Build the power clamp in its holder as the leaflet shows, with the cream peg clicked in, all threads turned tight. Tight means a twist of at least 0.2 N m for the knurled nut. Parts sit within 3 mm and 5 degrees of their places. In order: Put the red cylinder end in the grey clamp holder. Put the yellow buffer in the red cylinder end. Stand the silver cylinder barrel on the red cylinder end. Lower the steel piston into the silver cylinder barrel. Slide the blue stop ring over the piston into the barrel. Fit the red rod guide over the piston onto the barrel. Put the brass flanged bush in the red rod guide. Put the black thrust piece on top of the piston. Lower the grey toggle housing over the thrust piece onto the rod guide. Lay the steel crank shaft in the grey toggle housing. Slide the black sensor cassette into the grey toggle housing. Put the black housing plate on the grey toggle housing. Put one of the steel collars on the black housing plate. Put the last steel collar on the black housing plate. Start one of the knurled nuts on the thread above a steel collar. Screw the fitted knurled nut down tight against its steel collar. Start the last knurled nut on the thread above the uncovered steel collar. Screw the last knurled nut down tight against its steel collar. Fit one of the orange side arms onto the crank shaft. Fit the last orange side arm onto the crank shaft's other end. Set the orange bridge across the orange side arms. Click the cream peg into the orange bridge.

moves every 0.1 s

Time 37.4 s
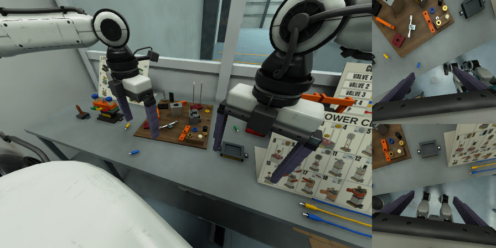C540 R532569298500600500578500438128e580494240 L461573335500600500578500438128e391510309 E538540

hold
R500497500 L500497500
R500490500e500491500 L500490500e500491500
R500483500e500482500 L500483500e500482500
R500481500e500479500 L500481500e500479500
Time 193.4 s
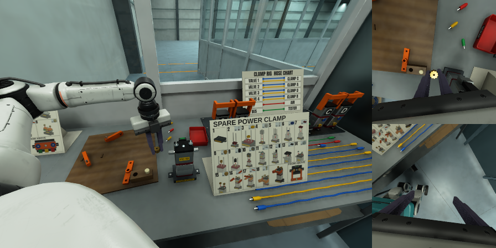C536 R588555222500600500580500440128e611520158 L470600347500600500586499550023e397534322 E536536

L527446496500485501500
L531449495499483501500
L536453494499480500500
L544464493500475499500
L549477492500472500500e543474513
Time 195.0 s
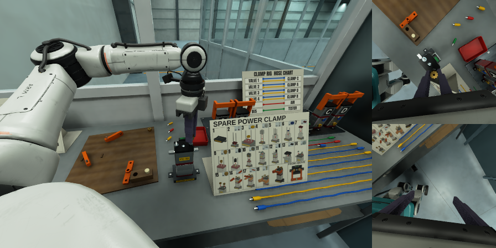C536 R588556222500600500580500440128e611521158 L503582341500600500538500592023e428517334 E536536

L500505500
L500505500
L500505500
L500505500
L500506500
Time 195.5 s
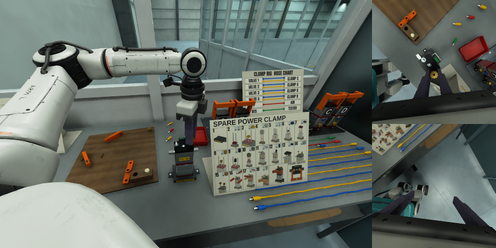C536 R588556222500600500580500440128e611521158 L503585342500600500538500592023e428519334 E536536

hold
L500501500
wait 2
L500501500500514500500
L500502500500529500500
L500502500500542500500e499501500
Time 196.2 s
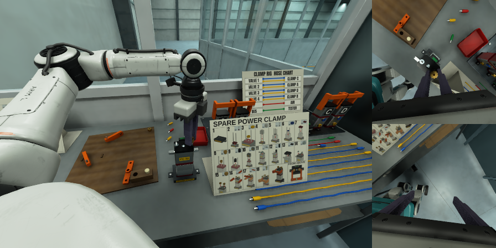C536 R588556222500600500580500440128e611521158 L503585341500600500557500582023e428520335 E536536

L500502500500551500500
L500502500500555500500
L500502500500556500500
L500502500500556500500e500504501
L500502500500556500500
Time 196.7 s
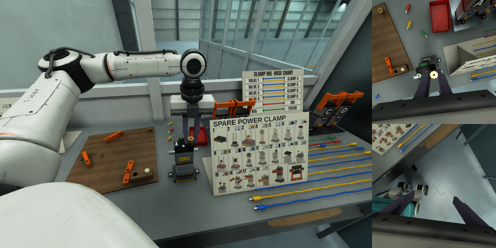C536 R588556222500600500580500440128e611520158 L503585342500600500600500494023e428522335 E536536

L500502500500556500500
L500502500500556500500e501504501
L500502500500556500500
L500502500500556500500
L500502500500556500500e501504501
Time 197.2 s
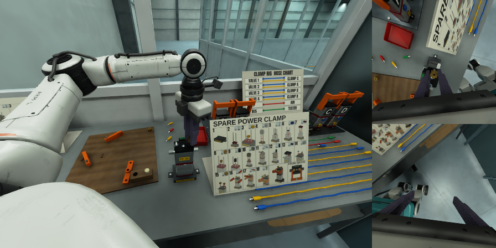C536 R588555222500600500580500440128e611520158 L503585342500600500543500410023e428524336 E536536

L500502500500556500500
L500502500500556500500e499501500
L500502500500556500500
L500502500500556500500
L500502500500556500500
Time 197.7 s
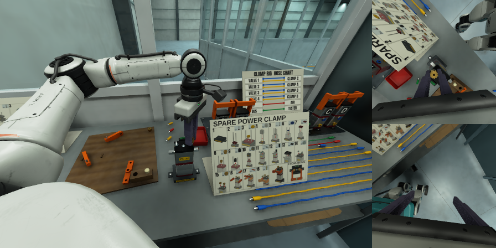C536 R588555222500600500580500440128e611520158 L503585341500600500442500418023e429526336 E536536

L500502500500556500500e501504501
L500502500500556500500
L500502500500556500500e499501500
L500502500500556500500
L500502500500556500500
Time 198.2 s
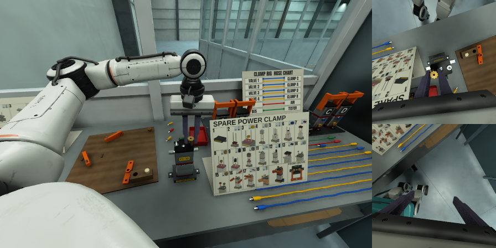C536 R588556222500600500580500440128e611521158 L503585341500600500401500511023e429527337 E536536

L500502500500556500500
L500502500500556500500e499501500
L500502500500554500500
L500502500500546500500
L500502500500536500510
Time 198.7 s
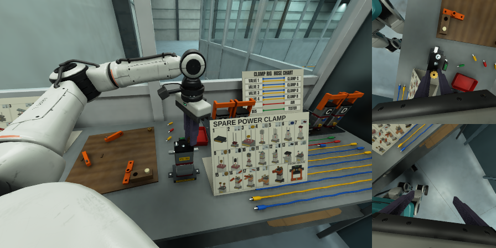C536 R588556222500600500580500440128e611521158 L503585341500600500455500589023e429529337 E536536

L500502500500521500500
hold
hold
L500500500500498500500
L500500500500485500500
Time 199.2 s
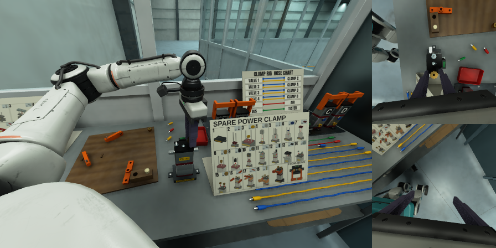C536 R588556222500600500580500440128e611520158 L503586341500600500471500596033e429530337 E536536

L500500500500471500500
L500500500500457500500e500494499
L500500500500447500500
L500499501500443500500
L500500500500443500500
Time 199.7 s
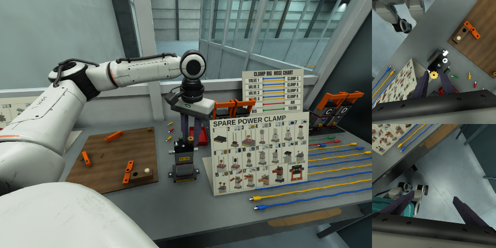C536 R588555222500600500580500440128e611520158 L503585342500600500409500543033e429528337 E536536

L500500500500443500500e499495499
L500500500500443500500
L500500500500443500500
L500500500500443500500
L500500500500442500500e500495499
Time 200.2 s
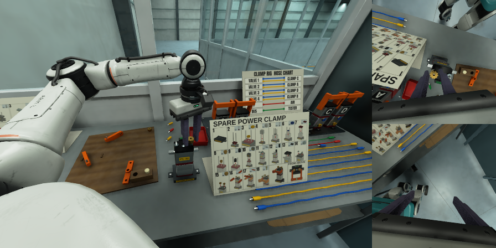C536 R588555222500600500580500440128e611520158 L503585341500600500421500439033e428527336 E536536

L500500500500442500500
L500500500500443500500
L500500500500443500500e501495499
L500500500500443500500
L500500500500443500500
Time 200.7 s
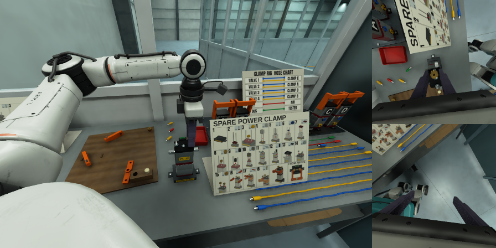C536 R588555222500600500580500440128e611520158 L503585342500600501519501402033e428524336 E536536

L500500500499443500500e501494499
L500500500499443500500
L500499500500443500500
L500500500500443500500
L500500500500442500500e500495499
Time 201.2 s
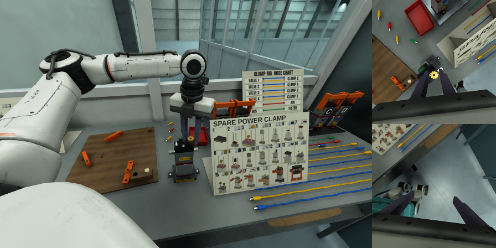C536 R588555222500600500580500440128e611520158 L503585342500600500596500472033e428522336 E536536

L500500500500442500500
L500500500500443500500
L500500500500443500500e499494498
L500500500500443500500
L500500500500445500467
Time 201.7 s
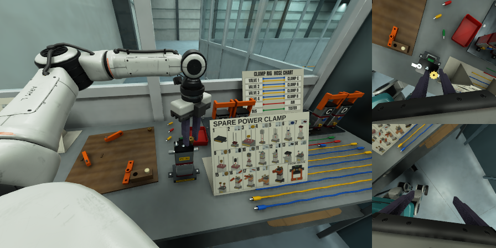C536 R588555222500600500580500440128e611520158 L503585342500600500568500573033e428519335 E536536

L500500500500457500500
L500500500500472500500
L500500500500486500500
hold
hold
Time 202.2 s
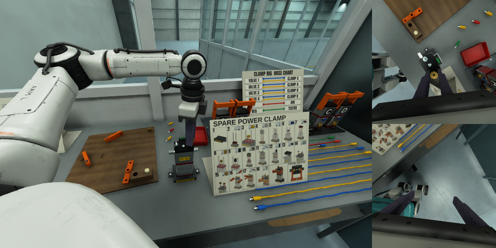C536 R588555222500600500580500440128e611520158 L503585341499600500528500596024e428519335 E536536

hold
hold
L500499500501515499500
L501498500501531499500e498498499
L501498500500543500500
L501498500500551500500
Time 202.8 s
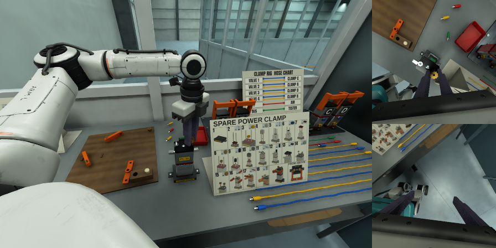C536 R588555222500600500580500440128e611520158 L503585341500600500571500570024e428519335 E536536

L500498500500555500500
L500498500501557500500e500503501
L500498500501557500500
L500498500500556500500
L500498500500556500500e500502500
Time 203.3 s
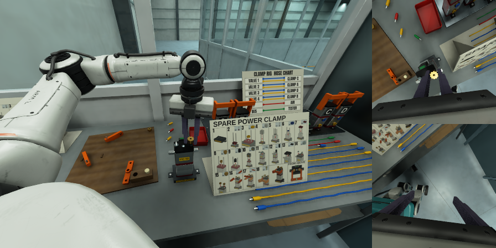C536 R588556222500600500580500440128e611520158 L503586341500600500595500470024e428523335 E536536

L500498499500557500500
L500498499501557500500
L500498500501557500500e501503501
L500498500500557501500
L500498500500556501500e501502501
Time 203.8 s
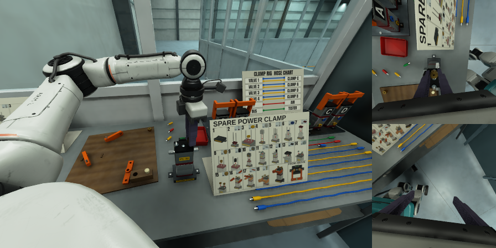C536 R588555222500600500580500440128e611520158 L503585341500600500517500402024e428525336 E536536

L500498500501556500500
L500499500501557500500e499501500
L499499500500557500500
L499499500500556500500
L500499500501556500500
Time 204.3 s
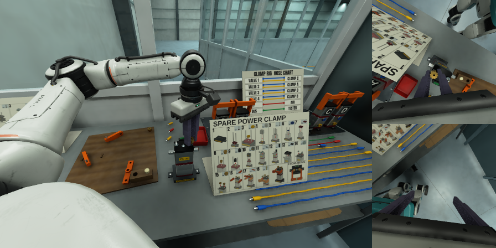C536 R588555222500600500580500440128e611520158 L503585341501600500421500438023e428526336 E536536

L500499500501557500500e500500500
L500499501501557500500
L500499501501556500500
L500499501501556500500
L500499501501557500500e500501500
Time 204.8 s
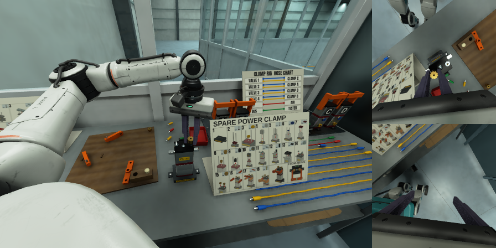C536 R588555222500600500580500440128e611520158 L503585341500600500409500541023e429528337 E536536

L500499501501557500500
L501499501501555500500
L501499501501547500500e499499500
L501499500501536499510
L501499500501520499500
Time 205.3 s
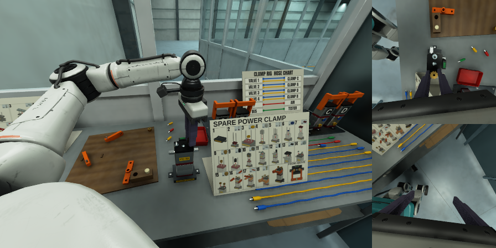C536 R588556222500600500580500440128e611520158 L503586341500600500471500596023e429529337 E536536

hold
hold
hold
L500500500500500500500
L499500500500498500500
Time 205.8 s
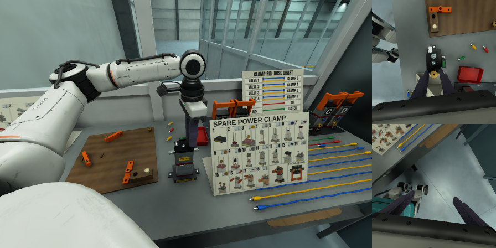C536 R588556222500600500580500440128e611521158 L503585341501600500473500596033e429529337 E536536

L499500500500485500500
L500500500500470500500
L500500500500457500500
L500501500500448500500e499495499
L500501500499444500500
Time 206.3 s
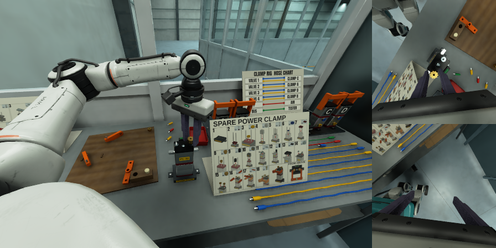C536 R588555222500600500580500440128e611520158 L503585341500600501415500553033e428528337 E536536

L500500500499443500500
L500500500500442500500
L500500500500442500500e499495499
L500500500500443500500
L500499500500443500500
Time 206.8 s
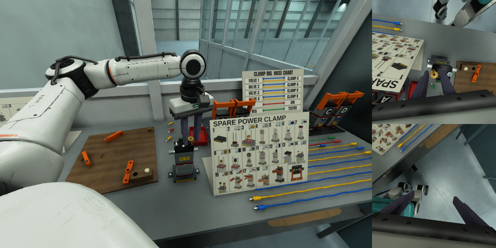C536 R588555222500600500580500440128e611520158 L503585342500600500414501448033e428526336 E536536

L500500500500443500500
L500500500500443500500e499495499
L500500499500443500500
L500500499500443499500
L500500500499443499500e499496499
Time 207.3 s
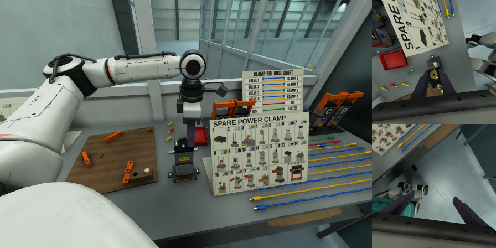C536 R588556222500600500580500440128e611520158 L503585341501600501507501400033e428525336 E536536

L500500501499442500500
L500500500500442500500
L500500500500443500500e500496499
L500500500500443500500
L500500500499443499500
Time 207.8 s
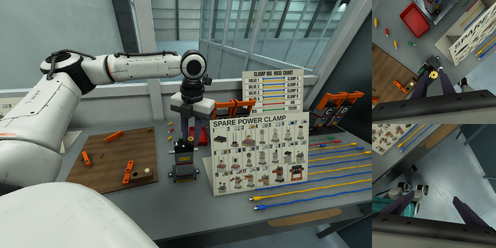C536 R588556222500600500580500440128e611521158 L503585341500600501592500461033e428523336 E536536

L500500500499443499500e498494498
L500500500500443500500
L500499500500443500500
L500500500500442500500
L500500500500442499500e499494498
